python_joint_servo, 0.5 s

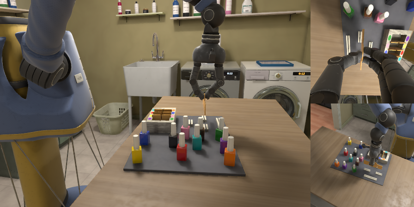R joints -34 140 37 107 -71 39 -28, 699 -366 134, -7 2 -100, -98 17 7, 0, tips 0 -10 176, 15 10 178, -15 10 178. Torso joints 488. Base. Camera 506 -1176 348, 1 96 -29, 100 -2 -3
arm.servo_j([-0.592, 2.436, 0.649, 1.864, -1.236, 0.672, -0.489])
arm.gripper.move(0.000)
arm.move_thumb(0.000, -0.010, 0.176)
arm.move_index(0.015, 0.010, 0.178)
arm.move_middle(-0.015, 0.010, 0.178)
torso.move(0.488)
base.move(0.000, 0.000, 0.000)

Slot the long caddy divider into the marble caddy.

arm.servo_j([-0.464, 2.312, 0.695, 2.125, -1.265, 0.677, -0.342])
arm.move_thumb(0.000, 0.011, 0.166)
arm.move_index(0.015, -0.005, 0.171)
arm.move_middle(-0.015, -0.006, 0.171)
